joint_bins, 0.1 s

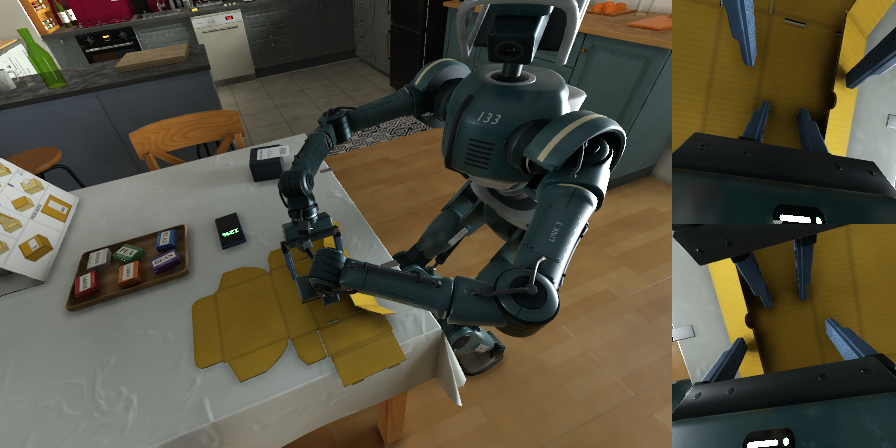R joints 81 11 -82 69 91 -74 -35, 533 49 800, 1 37 -93, 100 0 1, 110. L joints 72 35 -75 77 97 -74 -54, 544 109 778, 0 -48 -88, -100 2 -1, 39. Torso joints 253. Base. Camera 625 580 1392, -21 -73 -66, -93 35 -9

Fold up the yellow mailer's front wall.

127 128 128 127 128 129 127 255 128 128 128 128 128 128 128 94 128 128 128 128
